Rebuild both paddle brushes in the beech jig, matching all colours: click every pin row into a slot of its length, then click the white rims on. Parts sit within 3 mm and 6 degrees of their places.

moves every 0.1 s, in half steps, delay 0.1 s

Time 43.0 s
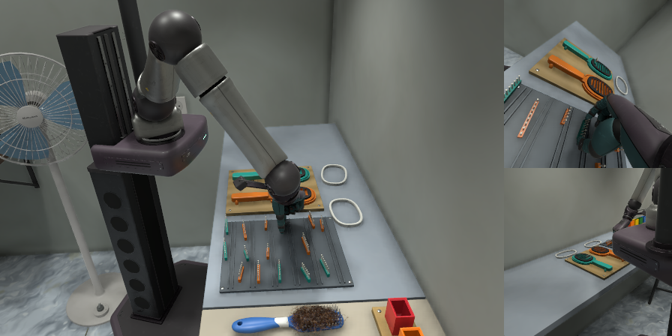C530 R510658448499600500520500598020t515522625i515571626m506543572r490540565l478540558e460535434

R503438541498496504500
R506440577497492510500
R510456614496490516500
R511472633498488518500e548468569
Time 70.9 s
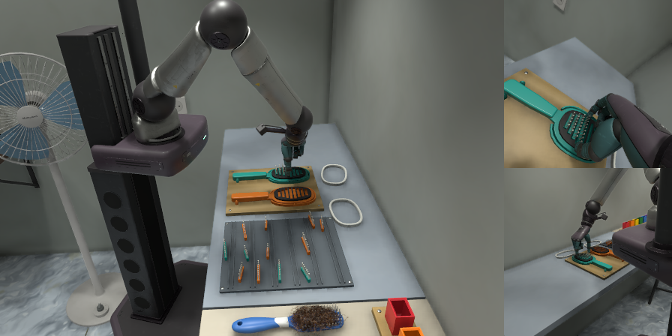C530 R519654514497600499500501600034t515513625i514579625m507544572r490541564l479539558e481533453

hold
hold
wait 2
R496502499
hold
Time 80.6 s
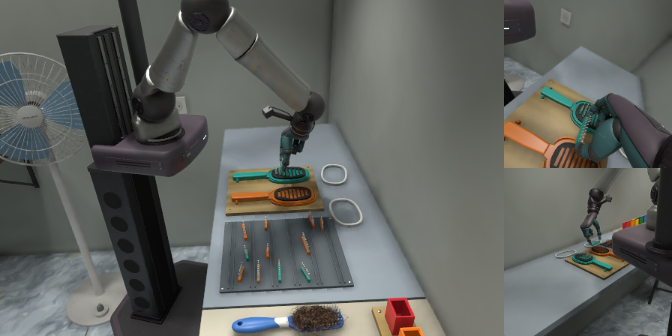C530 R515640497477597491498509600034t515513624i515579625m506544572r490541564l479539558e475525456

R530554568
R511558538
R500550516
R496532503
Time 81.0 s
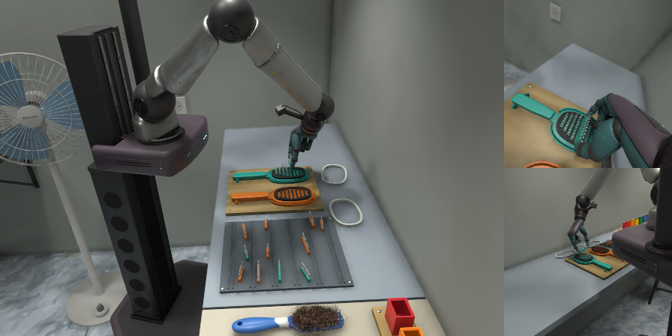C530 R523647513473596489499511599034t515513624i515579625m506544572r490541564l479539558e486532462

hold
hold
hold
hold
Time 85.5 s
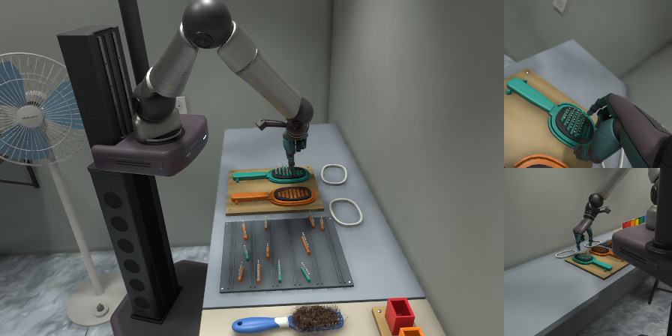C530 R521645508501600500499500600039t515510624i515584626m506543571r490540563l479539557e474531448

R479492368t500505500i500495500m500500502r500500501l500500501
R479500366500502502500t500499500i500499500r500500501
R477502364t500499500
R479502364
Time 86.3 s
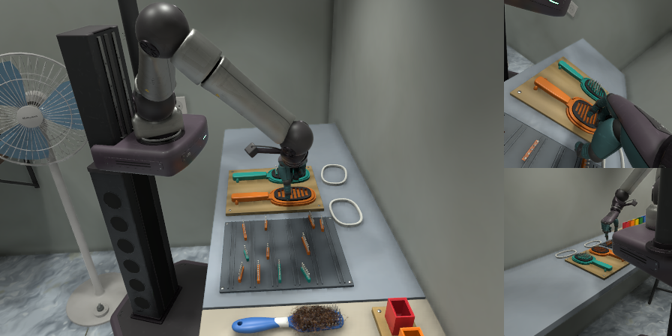C530 R514643463500600501501499600034t515513624i515580626m506543574r490540566l478539559e455531434

R479502366498502500500
R479502366
R479502366
R479502366500502502500
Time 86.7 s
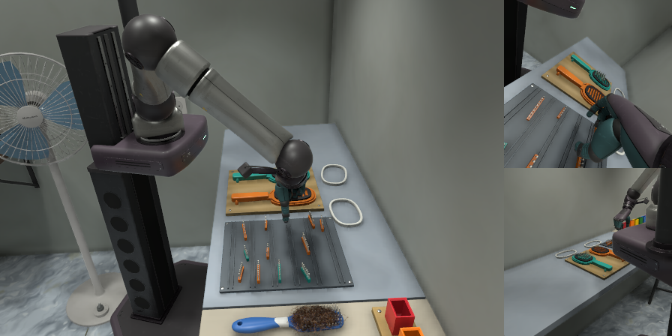C530 R511644440501600500502500600034t515513624i515580626m506543574r490540566l478539559e449535429

R479504366
R479506368
R481514383498502500500
R483524401
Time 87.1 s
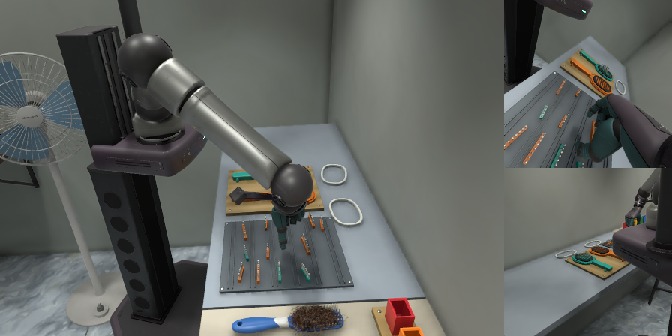C530 R508645420500600501503499600034t515513624i515580626m506543574r490540566l478539559e447542424

R486532434
R493534463
R498526488
R498514498
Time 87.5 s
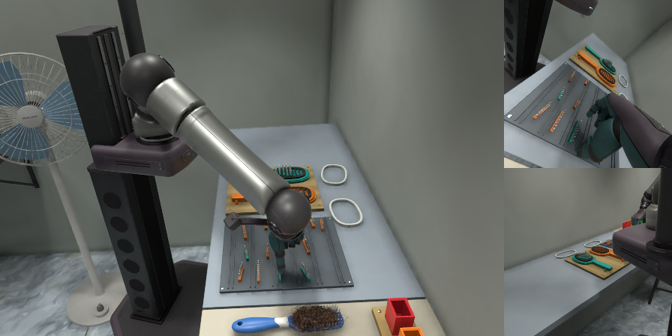C530 R506650406500600500504500600034t515513624i515580626m506543574r490540566l478539559e448550420

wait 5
R499498504
hold
R499498504
R499498504
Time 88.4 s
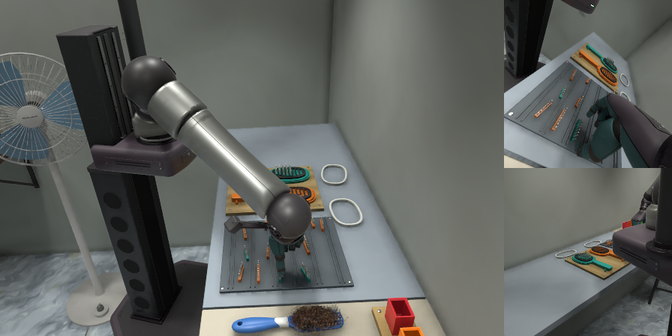C530 R506651406500600500504500600034t515513624i515580626m506543574r490540566l478539559e448551419

hold
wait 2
R496514501500498500500
R494528501t500501500i500499500
R494536501t500502500i500498500m500500499r500500499
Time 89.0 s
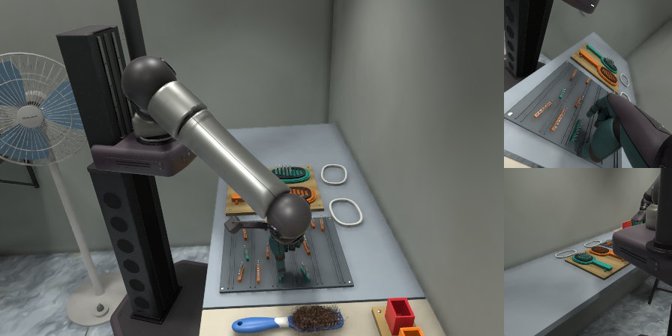C530 R506652406500600500503500600034t515513624i515580626m506543574r490540566l478539559e448551419

R496532503t500501500i500499500m499500500r501500500
R498520504t500502500i500498500m500500499r500500499
Rt500501500i500500499m500500501r500500501
R500502502
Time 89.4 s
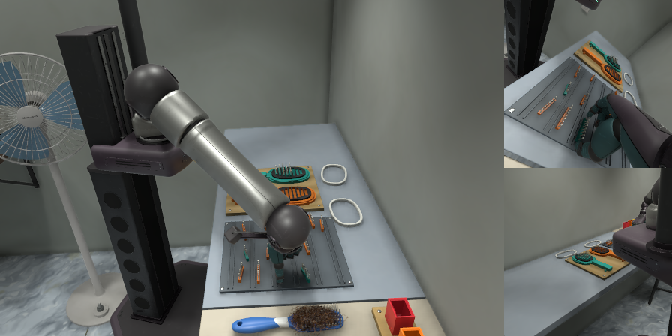C530 R505658406500600500503500600031t515514624i515578626m506543574r490540566l479539559e449555418

Rt500505500i500495500
Ri500495500
hold
Rt500501500i500499500m500500499r500500499
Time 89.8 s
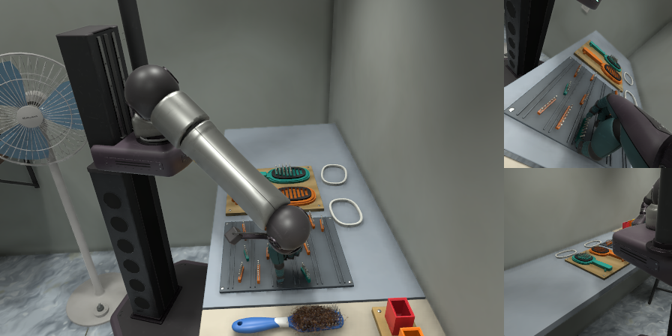C530 R505658406500600500503500600027t515517624i515576625m506543575r490540567l479539559e449555418

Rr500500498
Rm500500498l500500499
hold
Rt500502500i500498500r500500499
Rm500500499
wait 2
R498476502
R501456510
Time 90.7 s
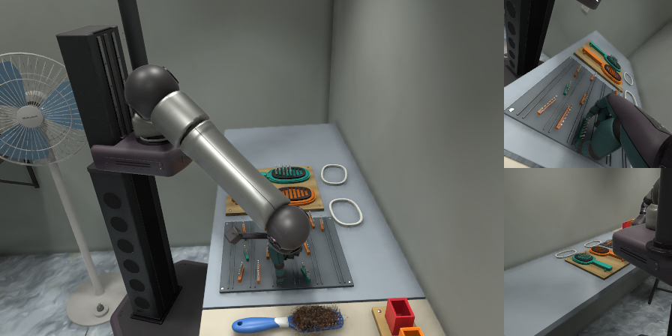C530 R505658406500600500503500600027t515517624i515576625m506543572r490540564l478539558e449555418

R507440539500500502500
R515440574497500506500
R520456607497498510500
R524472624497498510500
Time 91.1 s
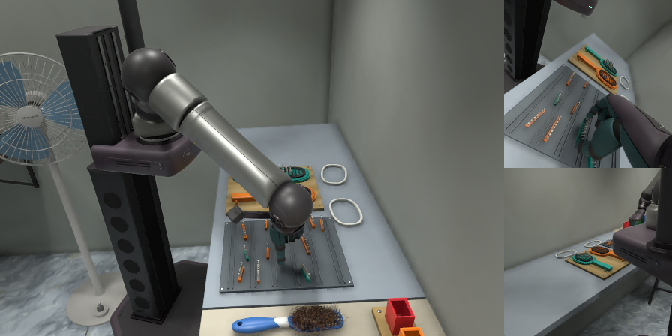C530 R507649413498600499503501600027t515517624i515576625m506543572r490540564l478539558e448548421

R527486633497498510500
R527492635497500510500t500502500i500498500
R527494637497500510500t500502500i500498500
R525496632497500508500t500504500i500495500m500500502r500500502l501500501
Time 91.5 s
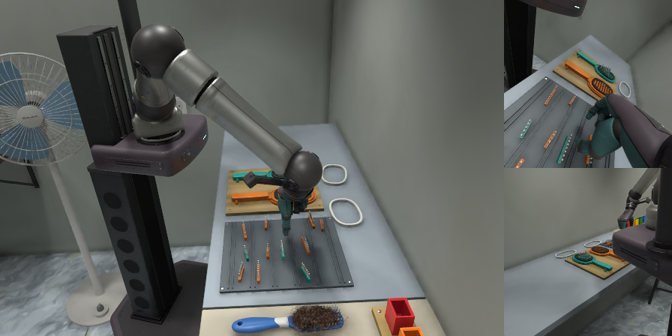C530 R511646432493600497502503600025t515519624i515574625m506543572r490540564l478539558e453539427

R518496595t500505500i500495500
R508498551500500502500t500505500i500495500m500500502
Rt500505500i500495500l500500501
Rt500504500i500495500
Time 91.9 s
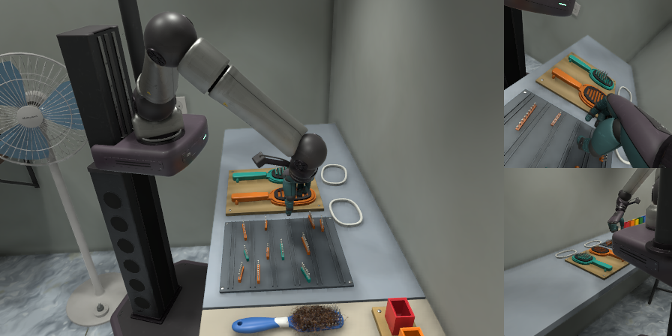C530 R514646449489599495501505600017t515524625i515569625m506543574r490540566l479539559e458535432

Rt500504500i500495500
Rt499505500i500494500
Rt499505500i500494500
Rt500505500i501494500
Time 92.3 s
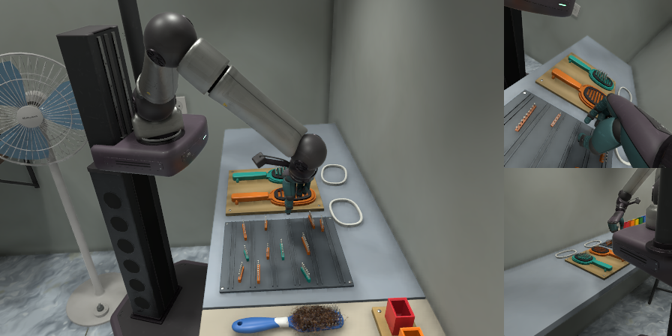C530 R514646450489599496501504600009t515529625i515563626m506543574r490540566l479539560e458535432

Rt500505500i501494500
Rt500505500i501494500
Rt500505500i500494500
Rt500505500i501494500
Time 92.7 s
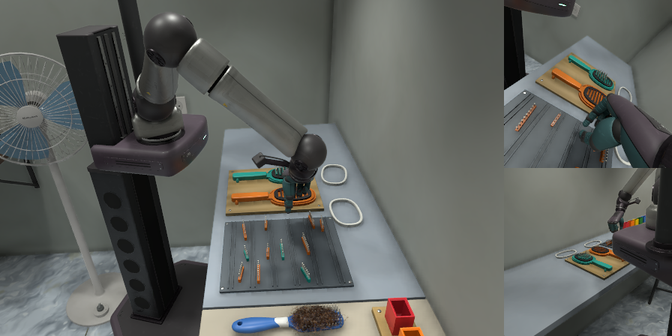C530 R514646450489599496501504600000t515535625i516556626m506543574r490540566l479539560e458535432

Rt500501500i500498500
R496500487500500498500t500487500i499516499
R490502466501498496500t500475500i498531500
R482504433503498490500i499526499
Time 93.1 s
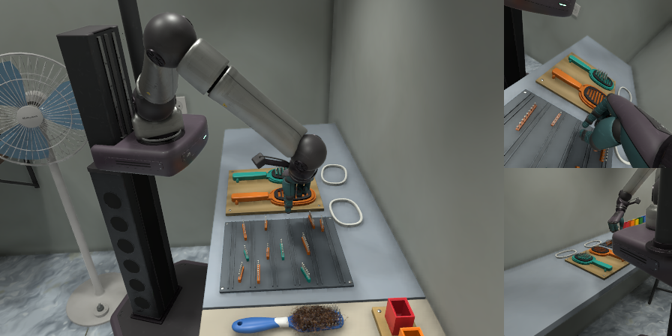C530 R514646449490599496501504600004t515532625i516559626m506543574r490540566l479539560e458535432

R478508406506496487500
R475512394506496487500
R475516398506496487500
R480518419503496490500
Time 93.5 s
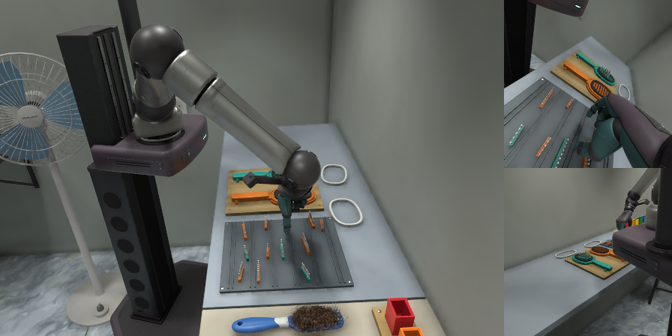C530 R511648434497600499500501600033t515513625i515580625m506543574r490540566l479539560e452539427

R485520444
R492518471
R496510487
hold
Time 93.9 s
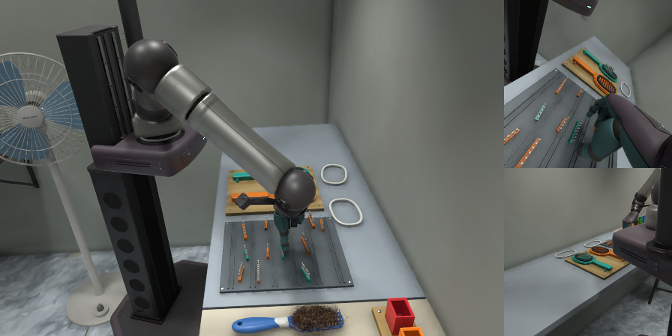C530 R509651424500600500498500600034t515513625i515580625m506543574r490540566l479539560e450545423

hold
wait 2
R496514501
R494528501t500503500i500499500
R494536501t500504500i500498500m500500499r500500499l500500499
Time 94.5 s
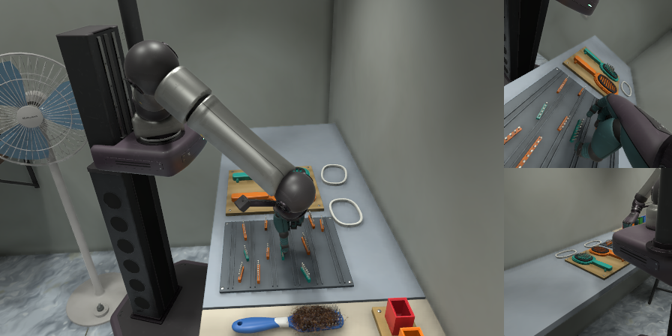C530 R508652424500600500498500600034t515513625i515580625m506543574r490540566l479539560e450545423

R498532502t500502500i499500500m500500501r500500499l501500500
R498520502i500499500r500500499
R500510502m500500501r500500501
hold
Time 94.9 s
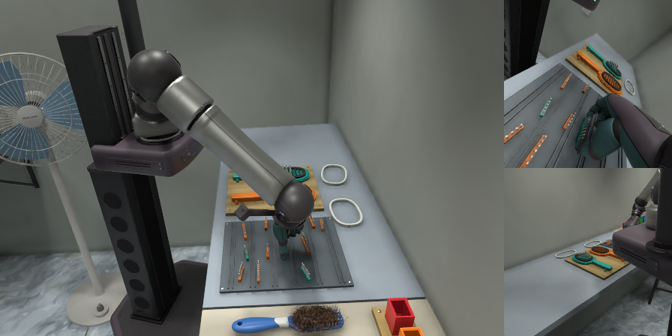C530 R508657424500600500498500600030t515516625i515579625m506543575r490540566l479539559e451549421

Rt500505500i500495500
hold
Rt500505500i500495500
Rt500501500i500499500m500500499r500500499
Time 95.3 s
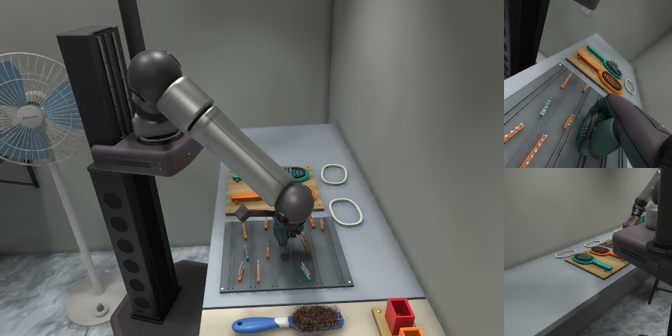C530 R508658424500600500498500600027t515518625i515576625m506543575r490540567l479539560e451549421

Rm500500498r500500498l500500499
hold
Rm500500498l500500498
hold
hold
Rr500501499
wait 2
R498498500
hold
Rt500503500i500497500
